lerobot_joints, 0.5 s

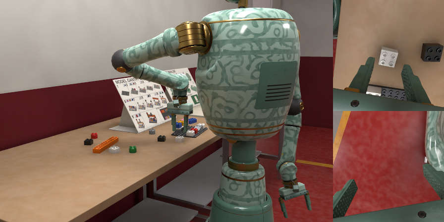R joints 7 21 -107 37 -151 28 -96, -33 -310 538, -26 -14 -96, 30 93 -21, 110. L joints 77 35 -115 124 83 -84 66, 284 135 919, -1 1 -100, 83 56 0, 46. Torso joints 442. Base. Camera -1037 937 1301, 86 -48 -19, -49 -87 -1
{"right_j1.pos": 6.6, "right_j2.pos": 21.1, "right_j3.pos": -107.4, "right_j4.pos": 37.5, "right_j5.pos": -150.9, "right_j6.pos": 27.7, "right_j7.pos": -95.8, "right_grip.pos": 100, "left_j1.pos": 77.1, "left_j2.pos": 35.3, "left_j3.pos": -115.2, "left_j4.pos": 124.3, "left_j5.pos": 83.1, "left_j6.pos": -84.5, "left_j7.pos": 66.1, "left_grip.pos": 42, "t1.pos": 441.9, "forward.pos": 0.0, "left.pos": 0.0, "turn_left.pos": 0.0}

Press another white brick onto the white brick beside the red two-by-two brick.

{"right_j1.pos": 6.5, "right_j2.pos": 21.1, "right_j3.pos": -107.4, "right_j4.pos": 37.4, "right_j5.pos": -150.9, "right_j6.pos": 27.7, "right_j7.pos": -95.8, "right_grip.pos": 100, "left_j1.pos": 71.7, "left_j2.pos": 34.0, "left_j3.pos": -116.0, "left_j4.pos": 118.6, "left_j5.pos": 77.3, "left_j6.pos": -81.0, "left_j7.pos": 63.3, "left_grip.pos": 42, "t1.pos": 441.9, "forward.pos": 0.0, "left.pos": 0.0, "turn_left.pos": 0.0}
